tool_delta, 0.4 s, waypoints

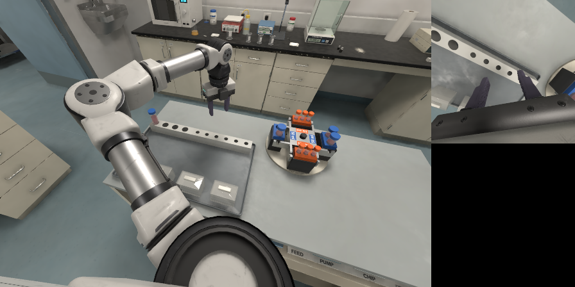R 13 429 537, 1 100 1, 91 -2 42, 56. Base. Head 6 50. Camera 610, 0 77 64, 100 0 0

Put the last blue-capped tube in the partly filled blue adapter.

R563417508501501468500 B500500500
